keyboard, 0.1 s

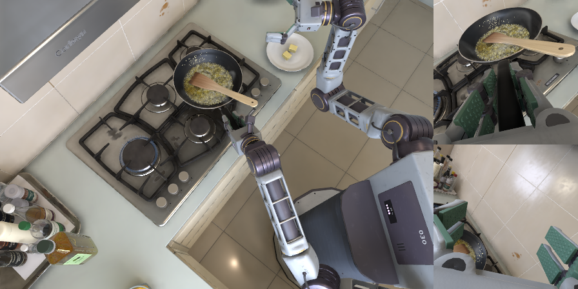R 140 710 652, -100 7 3, 1 -35 94, 112. L 51 962 438, -34 56 76, 92 1 40, 24. Camera 1135, 0 94 35, 100 0 0

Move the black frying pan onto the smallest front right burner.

L> d14 f3 w17 x24
